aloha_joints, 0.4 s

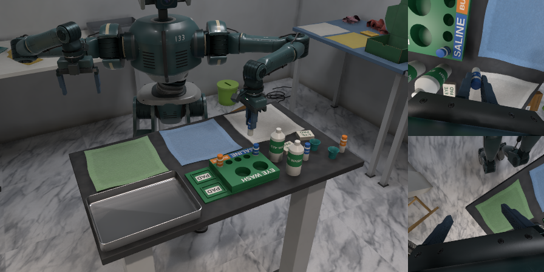R joints 103 79 -73 132 -67 109 -122, 289 -301 1025, 0 1 -100, 0 100 1, 110. L joints 99 71 -98 119 -87 89 -21, 382 305 906, -1 0 -100, -94 -35 1, 21. Torso joints 327. Base. Camera 1494 45 1575, -84 6 -54, 8 100 -1
[1.733, 1.234, -1.717, 2.084, -1.518, 1.560, -0.368, 0.19, 1.797, 1.378, -1.278, 2.309, -1.167, 1.909, -2.133, 1.00, 0.327, 0.000, 0.000, 0.000]

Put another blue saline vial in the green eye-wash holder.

[1.694, 1.013, -1.696, 1.884, -1.517, 1.538, -0.348, 0.14, 1.797, 1.378, -1.278, 2.308, -1.166, 1.908, -2.133, 1.00, 0.327, 0.000, 0.000, 0.000]
